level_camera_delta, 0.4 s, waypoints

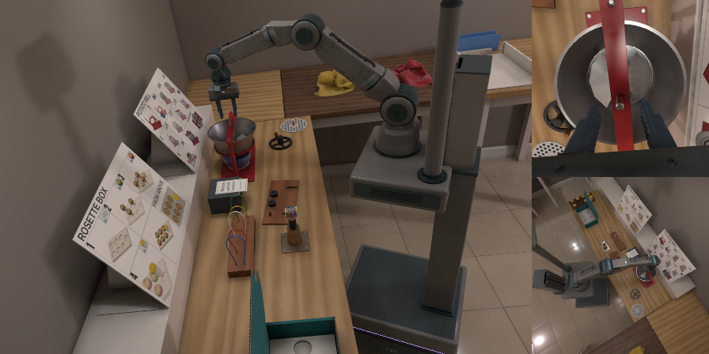R -244 756 1510, 1 100 1, -100 1 -1, 44. Base. Camera 995, -7 58 81, 99 13 0

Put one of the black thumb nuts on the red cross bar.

R528495454498457500500 B500500500
